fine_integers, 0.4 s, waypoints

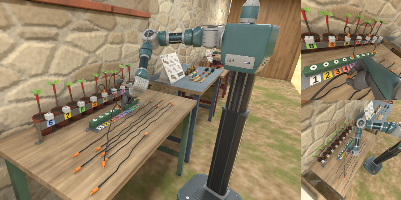R 430 -469 107, 29 -17 -94, -51 -86 0, 1, tips 14 36 125, 16 59 127, 7 45 63, -10 43 56, -22 41 51. Base. Camera 1036 318 558, -68 -63 -37, -70 72 6
43041,-46940,10716,28996,-7965,5011,87,1410,3599,12487,1606,5873,12662,670,4498,6290,-1030,4291,5635,-2184,4141,5092,0,0,0

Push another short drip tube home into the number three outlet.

44727,-54019,9202,25308,-11189,8315,0,1684,5302,11835,1823,4206,12002,668,4499,6280,-1069,4232,5601,-2134,4117,5109,6,0,0
